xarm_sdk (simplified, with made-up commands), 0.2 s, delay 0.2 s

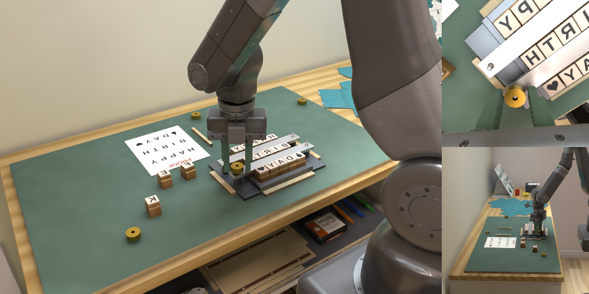R 433 64 65, 0 0 -100, -55 -84 0, 32. Base. Camera -143 423 528, 74 -42 -52, -51 -86 -3
arm.set_servo_cartesian([433.5, 64.0, 65.4, -179.9, -0.1, -33.1])
arm.set_gripper_position(244)
base.move(0.0, 0.0, 0.0)

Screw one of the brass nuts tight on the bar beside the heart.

arm.set_servo_cartesian([433.2, 63.7, 65.3, -179.9, 0.0, 15.0])
